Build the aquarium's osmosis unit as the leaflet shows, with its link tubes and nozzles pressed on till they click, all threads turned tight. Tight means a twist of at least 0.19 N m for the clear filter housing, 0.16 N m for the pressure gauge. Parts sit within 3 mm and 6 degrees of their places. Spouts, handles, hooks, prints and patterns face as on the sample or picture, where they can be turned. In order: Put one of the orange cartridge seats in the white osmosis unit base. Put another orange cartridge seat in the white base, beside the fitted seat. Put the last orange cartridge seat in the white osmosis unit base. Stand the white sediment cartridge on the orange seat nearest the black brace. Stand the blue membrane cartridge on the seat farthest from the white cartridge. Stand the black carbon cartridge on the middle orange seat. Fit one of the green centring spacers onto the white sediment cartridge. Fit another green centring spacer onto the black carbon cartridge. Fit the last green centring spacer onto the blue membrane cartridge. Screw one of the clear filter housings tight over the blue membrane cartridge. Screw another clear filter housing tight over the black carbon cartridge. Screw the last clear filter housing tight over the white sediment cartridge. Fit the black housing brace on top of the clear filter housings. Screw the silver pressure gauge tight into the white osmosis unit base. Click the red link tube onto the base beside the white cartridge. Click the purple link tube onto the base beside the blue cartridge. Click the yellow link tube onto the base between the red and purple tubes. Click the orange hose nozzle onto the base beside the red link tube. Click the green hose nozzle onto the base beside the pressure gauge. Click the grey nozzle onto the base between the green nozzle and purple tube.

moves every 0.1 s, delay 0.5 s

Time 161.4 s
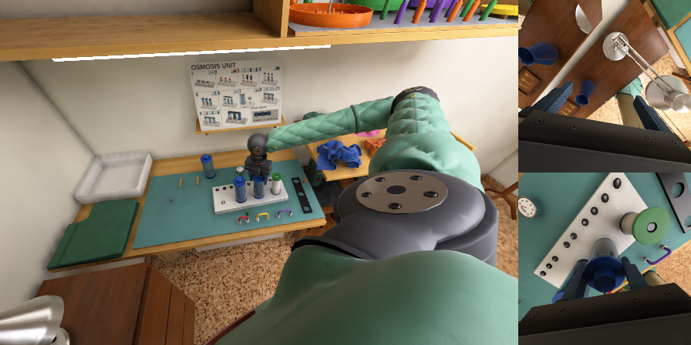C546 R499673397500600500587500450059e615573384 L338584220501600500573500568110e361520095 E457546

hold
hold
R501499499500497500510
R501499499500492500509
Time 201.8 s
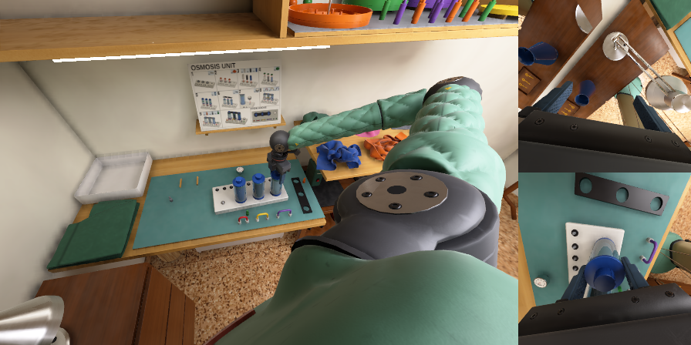C546 R520674403500600500539500408059e629562374 L338585220501600500573500568110e360521095 E457546

hold
R500499499500498500510
R500499499500493500509
R500499499500474500500
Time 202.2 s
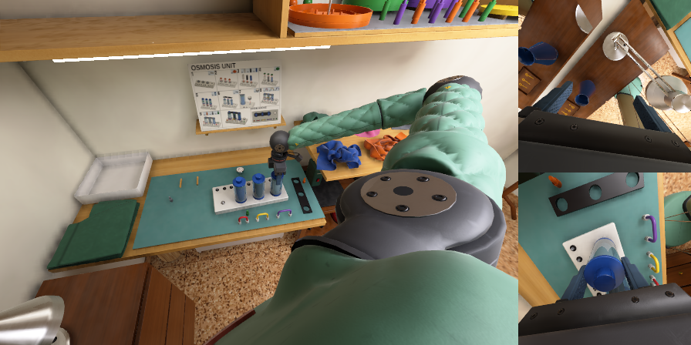C546 R520674403500600500510500400059e629562374 L338585220501600500573500568110e360521095 E457546

R500499499500455500500
R501498499500446500500
R501499498500444500500
R501499498500443500500
R500499499501443500500
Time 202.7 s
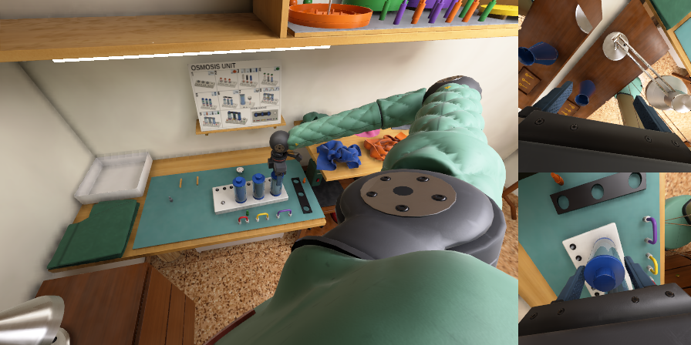C546 R520674403500600500536500407068e629562375 L338585220501600500573500568110e360521095 E457546

R500498500501445501500
R501498499500445500500
R501499499500443500500
R501499499500443500500
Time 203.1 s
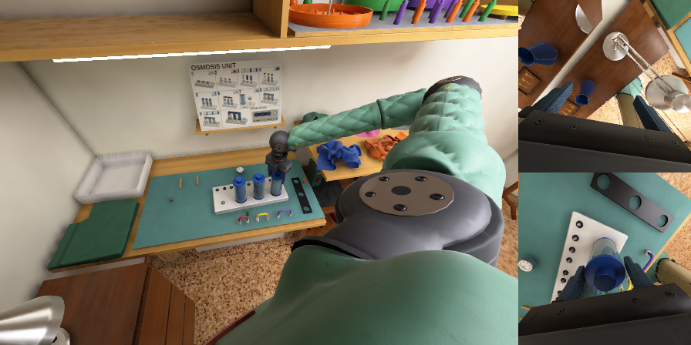C546 R520674402500600500589500455068e629562374 L338585220501600500573500568110e361521095 E457546

R501499500500443500500
R500498499500445500500
R500499499500444500500e496500504
R501499499500447500487
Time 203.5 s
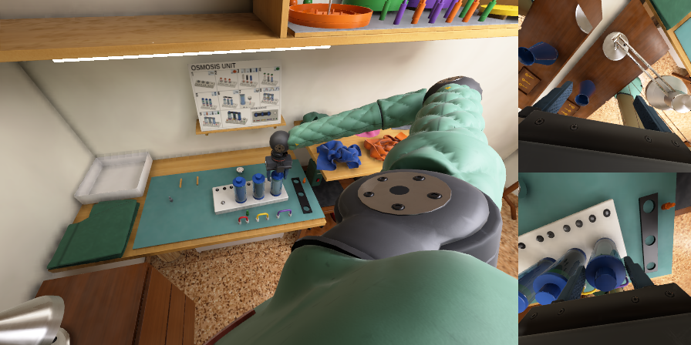C546 R520674402500600500594500534068e629562374 L338585220501600500573500568110e361521095 E457546

R500498500500468500500
R501499498500496500500
R500499498500522500500
R500499499500542500500
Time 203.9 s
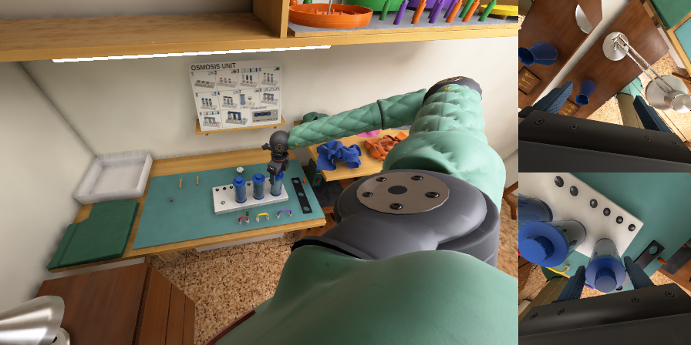C546 R520675402500600500537500593068e629562374 L338585220501600500573500568110e361521095 E457546

R500499498500551500500
R500499498500553500500
R500499498500553500500
R500499498500552500500
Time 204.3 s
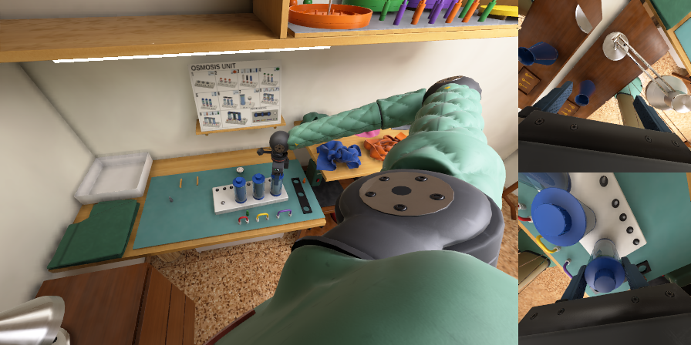C546 R520675403500600500523500597059e629562374 L338585220501600500573500568110e361521095 E457546

R500499498500552500500
R500499498500553500500
R500499497500553500500
R499499497500551500500e496500504
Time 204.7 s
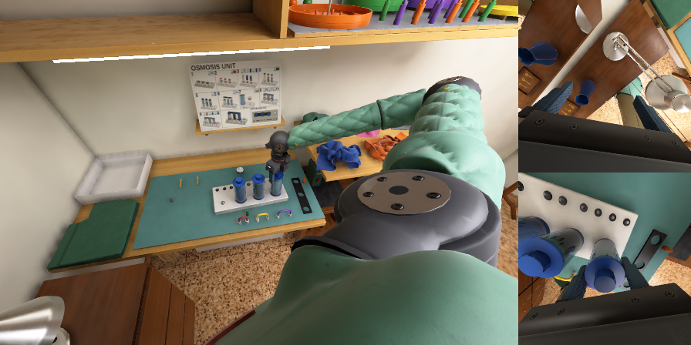C546 R520675403500600500584500554059e629563374 L338585220501600500573500568110e360521095 E457546

R499499497500547500500
R499499498500542500500
R499499498500541500500
R499499498500538500500
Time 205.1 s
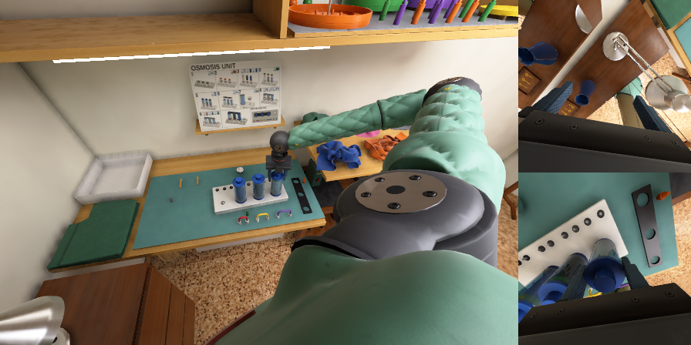C546 R520675403500600500598500480059e629563374 L338585220501600500573500568110e360521095 E457546

R499499499500525500500
R500499499
hold
R500499499500503500500
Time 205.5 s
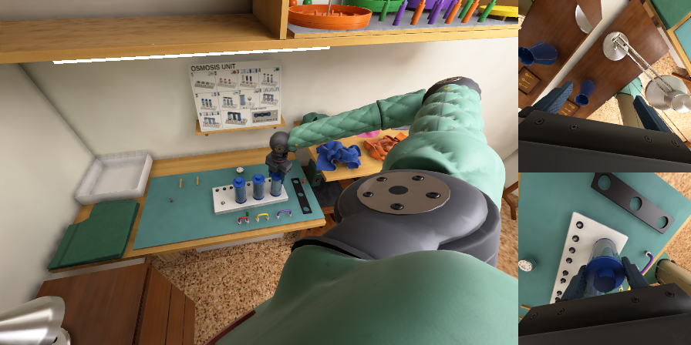C546 R520675403500600500568500426059e629563374 L338585220501600500573500568110e360521095 E457546

hold
hold
R501499500500511500500
R501499500500519500500
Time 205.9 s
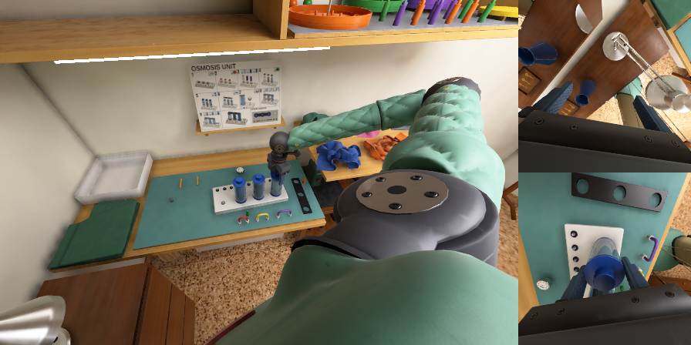C546 R520675402500600500552500414059e629563375 L338585220501600500573500568110e360521095 E457546

R500499499500517500500
R500499499500511500500
hold
R501499499500504500500
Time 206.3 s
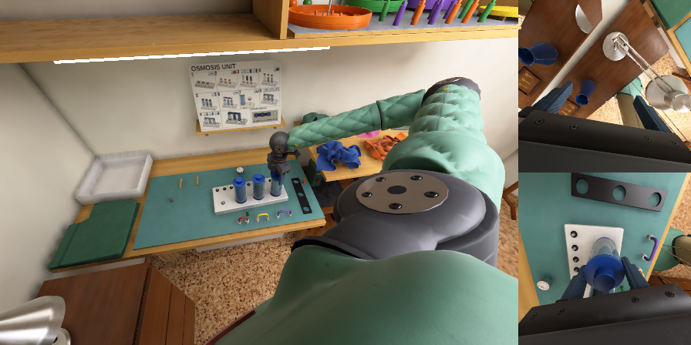C546 R520675403500600500547500411059e629563374 L338585220501600500573500568110e360521095 E457546

hold
hold
R501499499500502500510
hold
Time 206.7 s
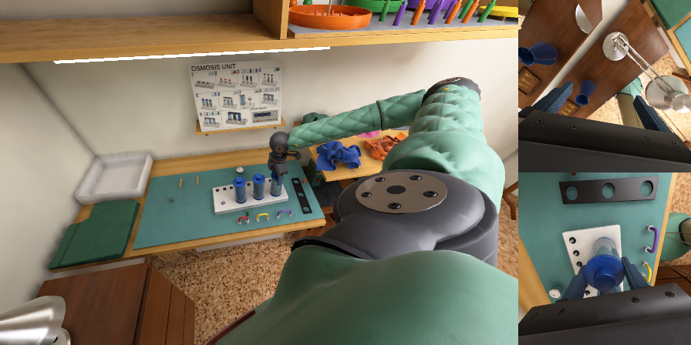C546 R520675402500600500533500406059e629563375 L338585220501600500573500568110e360521095 E457546

hold
hold
hold
hold
R501488499
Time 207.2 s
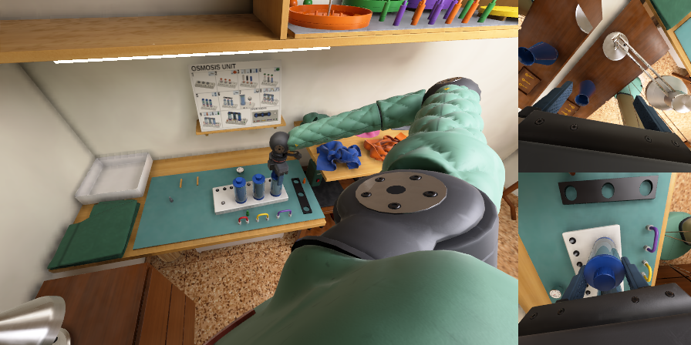C546 R520675402500600500532500405064e629563374 L338585220501600500573500568110e361521095 E457546

R502475499
R508462497
R515457495500499500495
R524467493500491500500
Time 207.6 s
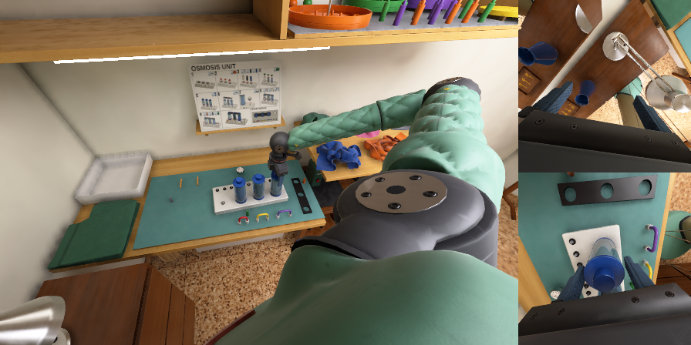C546 R520675402500600500531500405069e629563374 L338585220501600500573500568110e360521095 E457546

R530482491500481500500
R534498490500466500500
R535509490500454500500
R533516490500449500500
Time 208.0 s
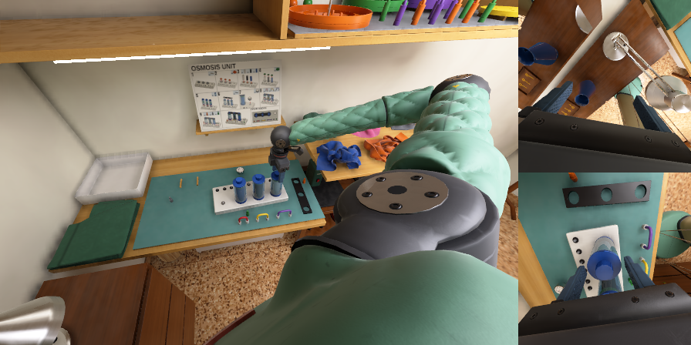C546 R522664402500600500531500405069e635557369 L338585219501600500573500568110e361520095 E457546

R530519491500448500500e509492489
R528523491500449500500e506496492
R527527492500452500500e503497496
R525535492500464500500e498502502
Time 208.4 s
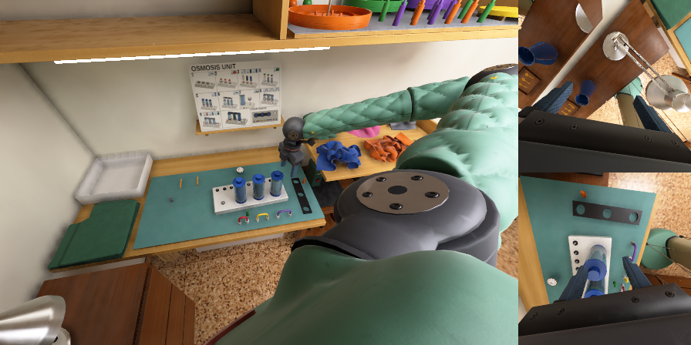C546 R537659398500600500571500429064e644549361 L338585220501600500573500568110e360521096 E457546

R521539494500479500500
R515541494500491500500
R508537497
R503526498
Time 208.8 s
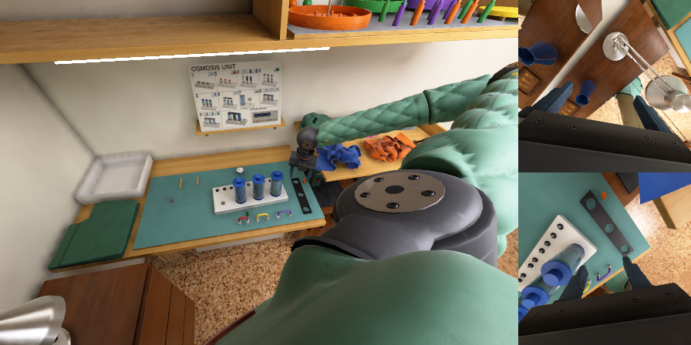C546 R547668395500600500599500488064e647546356 L338585220501600500573500568110e360521096 E457546

R501515499
R500506499
R501502498
R501500498
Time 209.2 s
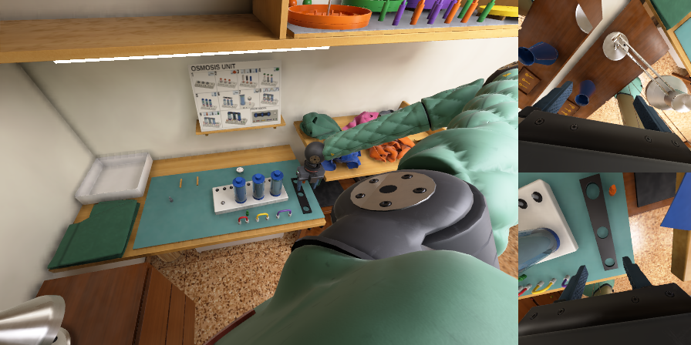C546 R555685393500600499599500516064e644549360 L338585220501600500573500568110e360521096 E457546

hold
hold
hold
hold
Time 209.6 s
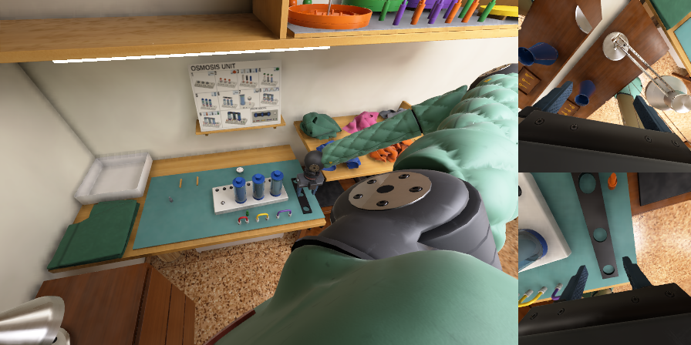C546 R556692393500600500599500516064e643551361 L338585220501600500573500568110e360521095 E457546

R500508500
R500519500
R499527500501500499500
R500528500
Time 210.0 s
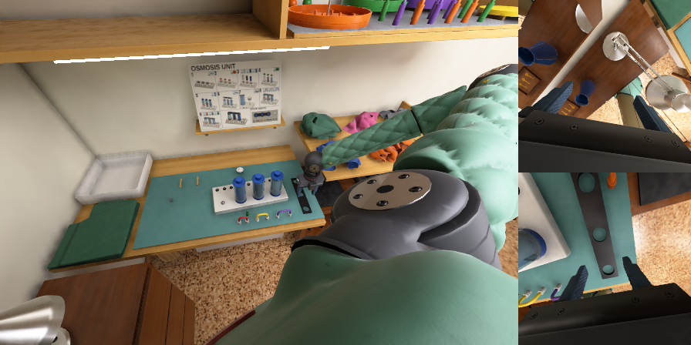C546 R556692393500600500599500516064e643551362 L338585220501600500573500568110e360521096 E457546

R500522499
R501514499
R500506499
R500502499
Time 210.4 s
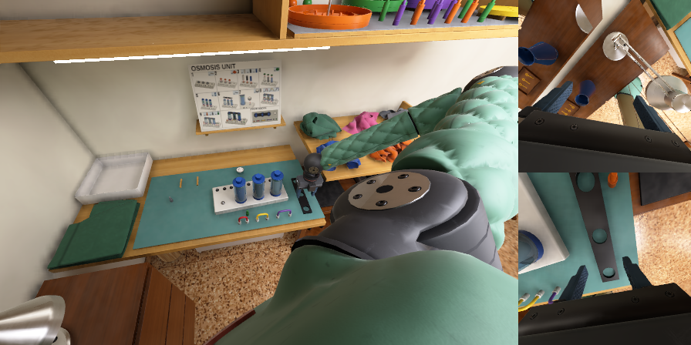C546 R555699393500600500599500516064e640555365 L338585220501600500573500568110e360521096 E457546

hold
hold
R501499499500500500471
hold
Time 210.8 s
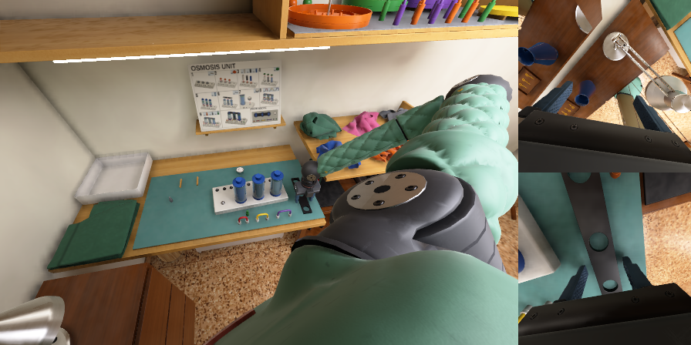C546 R555706393501600500599499515064e637559367 L338585220501600500573500568110e360521095 E457546

hold
R500498499
hold
hold
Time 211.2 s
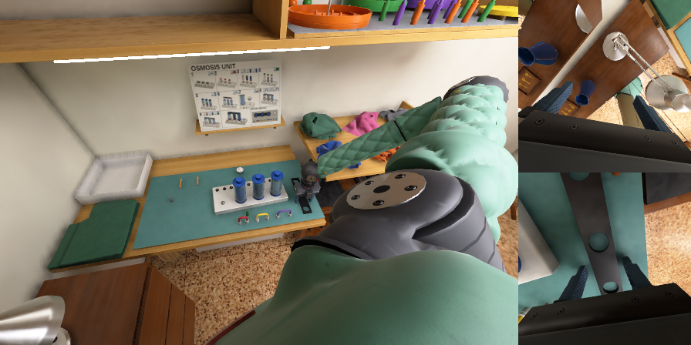C546 R555707393501600500599499515064e637560368 L338585220501600500573500568110e360521096 E457546

hold
R500489499
R500477499
R500462499
R498450499
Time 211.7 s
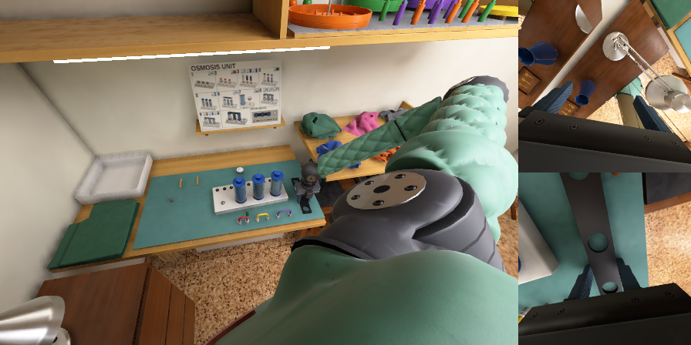C546 R555707393501600500599499515043e637559367 L338585220501600500573500568110e360521095 E457546

R495444499
R490446499e514484484
R483447500
R476452500500501500500
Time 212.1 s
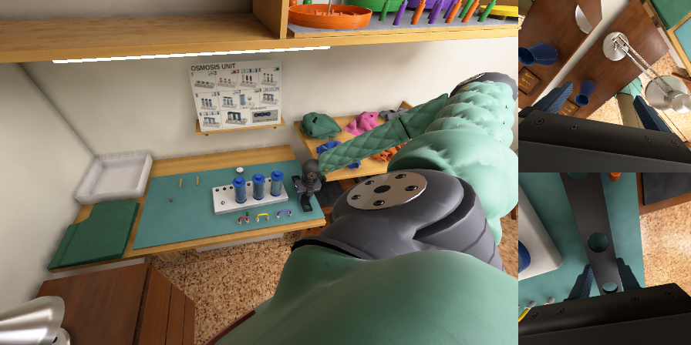C546 R555698393501600500599499515043e640555364 L338585220501600500573500568110e360521095 E457546

R468459500500508500500
R462465501500517500500
R456472501500527501500
R453479501500536501500
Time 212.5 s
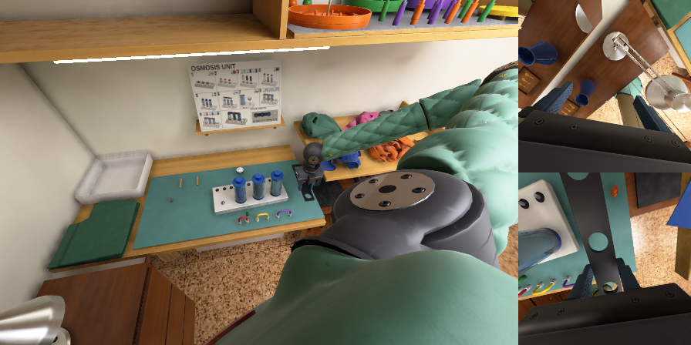C546 R549673394501600501599499515043e646546357 L338585220501600500573500568110e360521096 E457546

R449486500500542500500
R447491499500545500500
R447496500500546500500
R446497500500546500500
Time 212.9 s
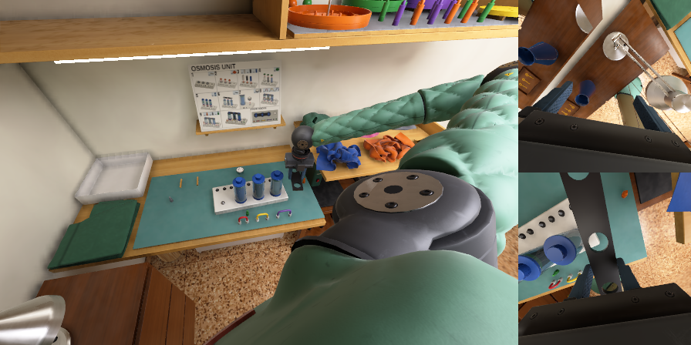C546 R535660394500600500600500491043e643549361 L338585220501600500573500568110e360521096 E457546

R449498500500540500500e459524531
R452498499500535501500
R461499500500525500500
R471502499500516500500
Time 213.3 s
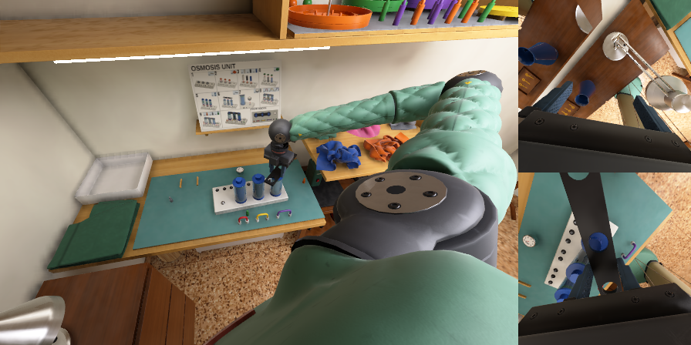C546 R512656394501600500573499432043e630561374 L338585220501600500573500568110e360521095 E457546

R485505499
R494508499501502501500
R499506499
R501503500500500500500
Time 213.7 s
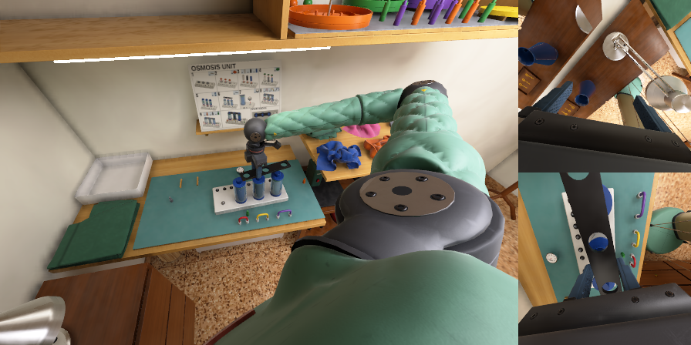C546 R492656394500600499531499405043e614570385 L339585219501600500573500568110e361520095 E457546

hold
hold
hold
hold
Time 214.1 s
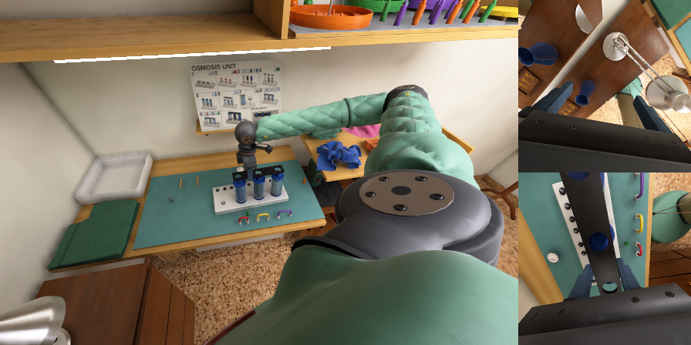C546 R488659394500600500525500403043e610573387 L339585219501600500573500568110e362520095 E457546

R502503499500501499500
R503508499
R503512499
R502512499
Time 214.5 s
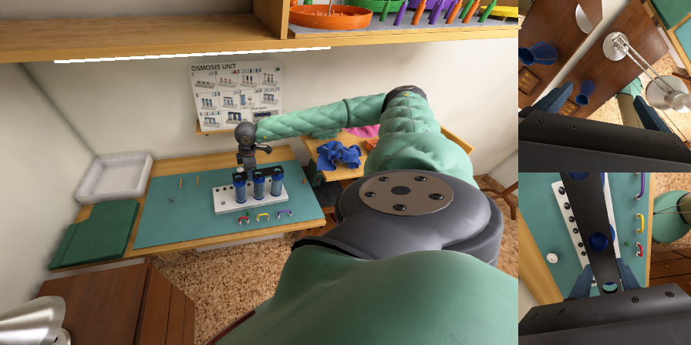C546 R488660394500600499525499403043e610573387 L339585219501600500573500568110e361520095 E457546

R501510499
R501507500
R501504500
R501502499
